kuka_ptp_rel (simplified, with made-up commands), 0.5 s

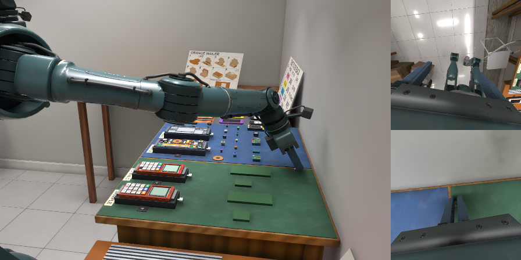R joints 69 63 -77 49 -119 61 59, 526 -681 19, 22 -45 -87, -90 -44 0, 9. L joints 122 49 -90 125 -58 98 -102, 313 162 269, 0 0 -100, 0 -100 0, 110. Torso joints 371. Base. Camera -349 -828 428, 83 44 -34, 47 -88 0

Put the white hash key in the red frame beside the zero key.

R: PTP_REL {A1 1.68, A2 5.79, A3 1.44, A4 8.67, A5 3.20, A6 2.30, A7 -7.96}
R: GRIP(8.5)
